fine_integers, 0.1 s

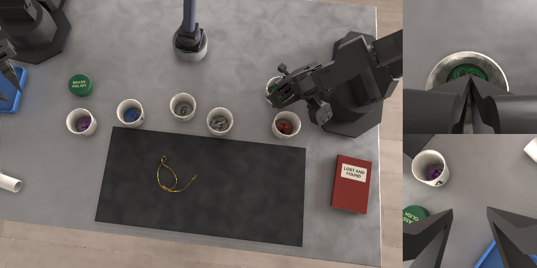R 294 -359 146, 28 32 -90, 75 -67 -1, 34. L 85 273 40, -22 -27 -94, -78 62 0, 0. Camera 451 153 831, -23 -7 -97, -24 97 -1
29444,-35919,14594,-26462,-11817,-5898,3438,8475,27289,3979,12206,-25316,2178,0

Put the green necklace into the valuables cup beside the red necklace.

29443,-35918,14594,-26456,-11828,-5921,3438,8341,27262,3893,12035,-25324,2183,0
